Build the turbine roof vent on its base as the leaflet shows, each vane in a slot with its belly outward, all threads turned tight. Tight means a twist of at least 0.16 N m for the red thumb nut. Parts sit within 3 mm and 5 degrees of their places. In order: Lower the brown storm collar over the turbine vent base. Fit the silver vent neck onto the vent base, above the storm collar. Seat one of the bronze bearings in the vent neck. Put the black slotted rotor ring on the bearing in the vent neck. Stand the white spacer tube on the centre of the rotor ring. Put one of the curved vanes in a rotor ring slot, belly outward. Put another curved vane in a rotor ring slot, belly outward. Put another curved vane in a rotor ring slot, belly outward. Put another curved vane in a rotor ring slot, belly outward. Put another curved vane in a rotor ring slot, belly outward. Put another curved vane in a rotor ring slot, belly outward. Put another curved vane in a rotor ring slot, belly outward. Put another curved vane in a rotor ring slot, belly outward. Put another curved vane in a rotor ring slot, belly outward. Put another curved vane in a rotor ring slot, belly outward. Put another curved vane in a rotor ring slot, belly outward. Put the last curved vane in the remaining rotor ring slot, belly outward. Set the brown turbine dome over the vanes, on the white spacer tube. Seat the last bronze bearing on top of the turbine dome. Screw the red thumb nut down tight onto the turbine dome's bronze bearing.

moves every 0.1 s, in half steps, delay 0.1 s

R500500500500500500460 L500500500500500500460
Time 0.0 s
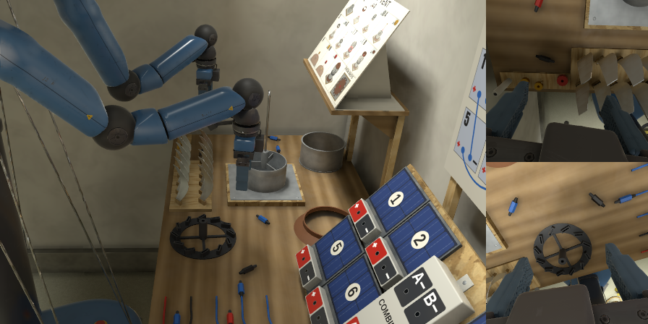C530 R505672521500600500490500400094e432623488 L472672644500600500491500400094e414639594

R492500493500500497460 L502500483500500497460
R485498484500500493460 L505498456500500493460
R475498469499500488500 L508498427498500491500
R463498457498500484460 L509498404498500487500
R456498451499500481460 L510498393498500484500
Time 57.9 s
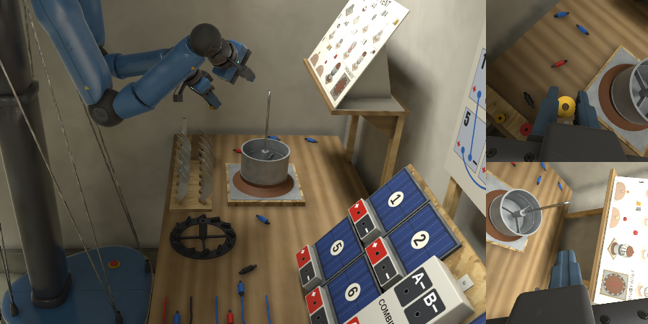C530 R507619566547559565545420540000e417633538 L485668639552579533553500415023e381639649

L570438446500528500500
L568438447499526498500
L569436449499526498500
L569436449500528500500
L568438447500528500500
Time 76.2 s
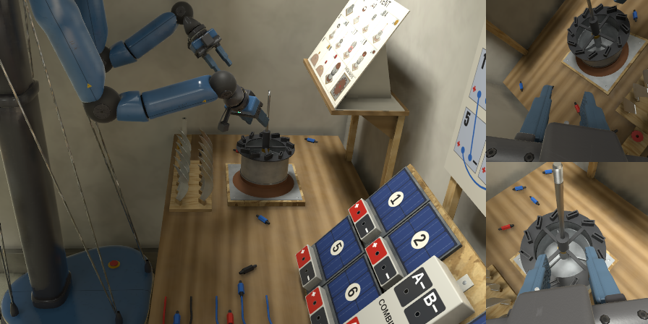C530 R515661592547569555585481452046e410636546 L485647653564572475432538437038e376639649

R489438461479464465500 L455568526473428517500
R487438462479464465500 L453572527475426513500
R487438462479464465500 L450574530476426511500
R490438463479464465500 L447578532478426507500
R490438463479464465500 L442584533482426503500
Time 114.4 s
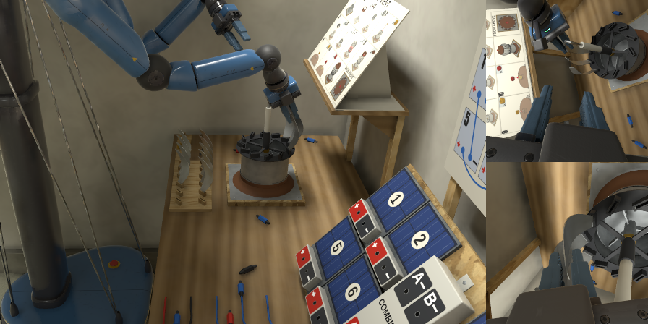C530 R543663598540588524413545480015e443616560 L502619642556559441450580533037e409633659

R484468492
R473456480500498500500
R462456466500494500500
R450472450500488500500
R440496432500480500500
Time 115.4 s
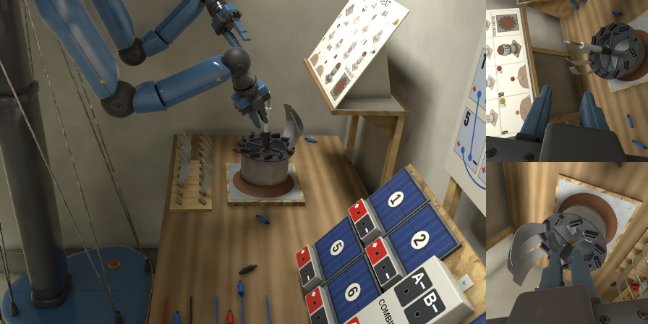C530 R512661576533588534422545457015e417633547 L502619642556559441450580533037e409633659

R404550501498482501500
R406550507498482501500
R406550510501482502500
R407550509501484502500
R409550508500484500500
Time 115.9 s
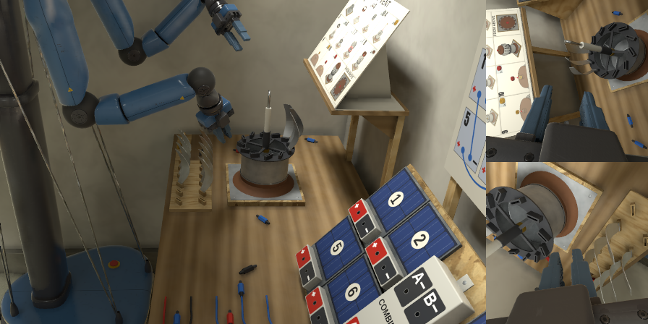C530 R486674578526589538430545445015e393639544 L502619642556559441450580533037e409633659

R421552511500486500500
R440558517498488501500
R466560518498492501500
R489558518
R501552519
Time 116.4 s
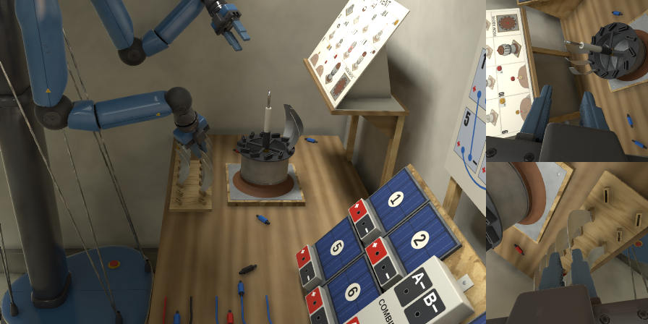C530 R472690582522589540435544438015e381639542 L502619642556559441450580533037e409633659

R508546517
R507532512
hold
hold
hold
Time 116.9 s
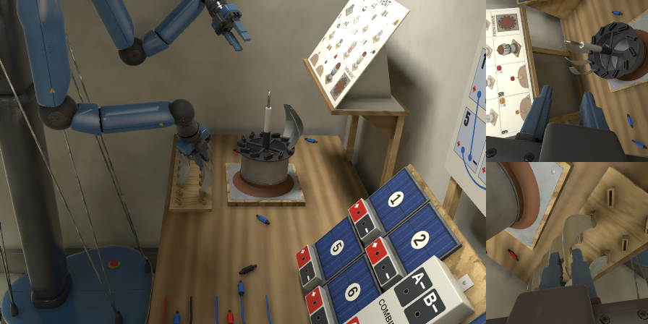C530 R474697585522589540435544438015e383639542 L502619642556559441450580533037e409633659

R500500500
R500500500500500500485
hold
hold
hold
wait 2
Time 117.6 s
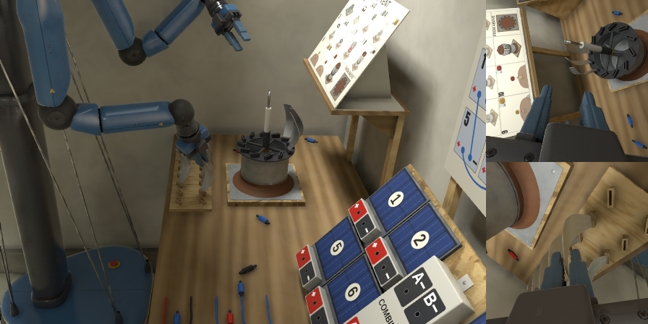C530 R474697585523589540435544438001e383639542 L502619642556559441450580533037e409633659

R500488500
R500468500
R507444492
R517424482500504500500
R525412474500508500500
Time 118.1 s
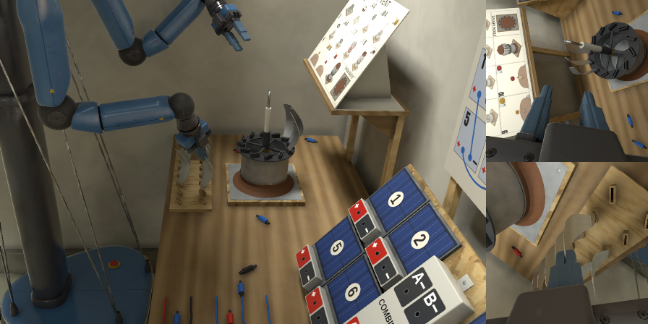C530 R475688584523589540435544438000e384639542 L502619642556559441450580533037e409633659

R532408469500512500500
R541408465500520500500
R547412460500528500500
R558424457502542499500
R575440457500560497500
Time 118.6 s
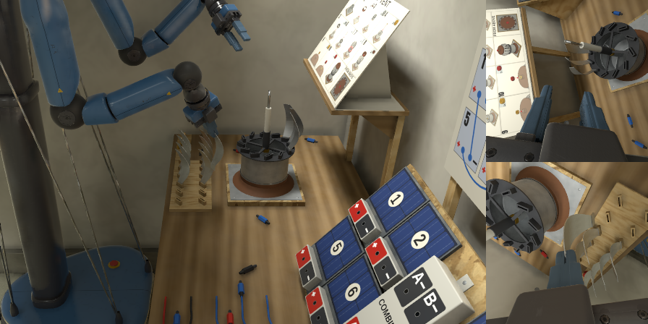C530 R485664574531589535424545453000e394638544 L502619642556559441450580533037e409633659

R591460468500566497500
R599474489500562497500
R604484505499556498500
R606492519499550498500
R602496527500542497500
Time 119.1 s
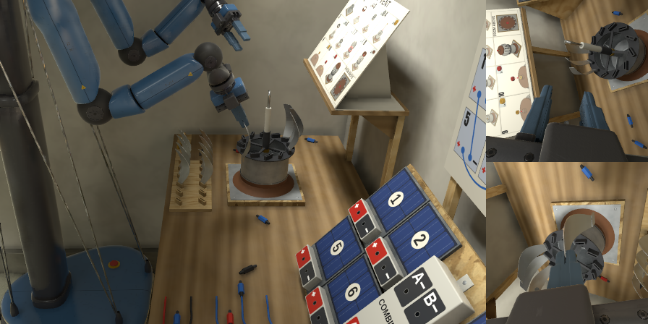C530 R511655570546588513411546501000e415634549 L502619642556559441450580533037e409633659

R592498534500536497500
R575500544500526497500
R556502556499516498500
R537504560499510498500
R524506559
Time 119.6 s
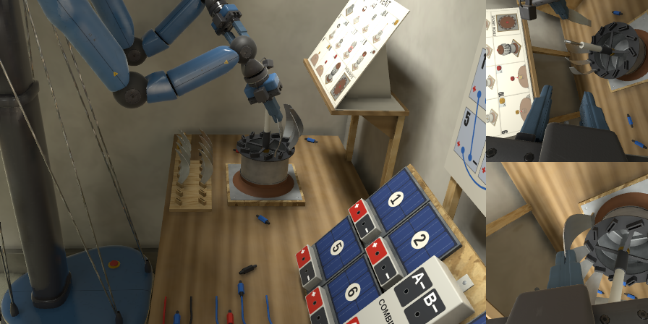C530 R533655581549587500415547525000e431625558 L502619642556559441450580533037e409633659

R513506548
R505504526
R503502510
R500500503
hold
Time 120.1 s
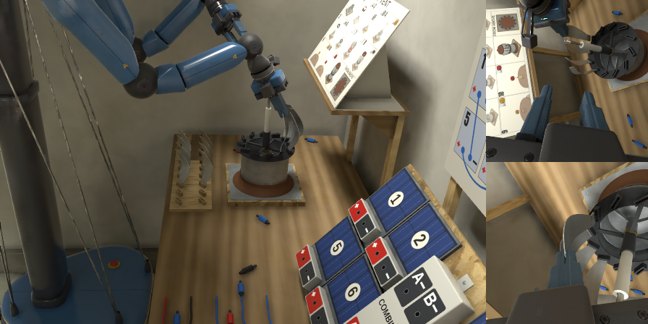C530 R536656590549587499416548525000e434623561 L502619642556559441450580533037e409633659

hold
hold
R501506502501500502500
R501510502502502503500
R500510500
